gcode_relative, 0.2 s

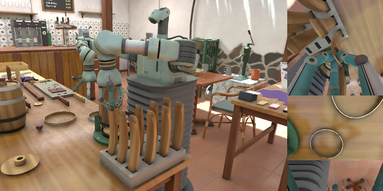R 391 -231 150, -1 0 -100, -50 -87 0, 142, tips 0 -108 127, 96 55 129, -95 55 129. L 537 250 254, -11 0 -99, 99 0 -11, 4, tips 0 14 147, 6 -6 144, -5 -6 144. Base. Camera 966 925 545, -63 -72 -30, -76 65 3

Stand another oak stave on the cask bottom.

T2 G91 G1 X0.1 Y0.2 Z7.9 A0.0 B0.0 C0.0 S12.4
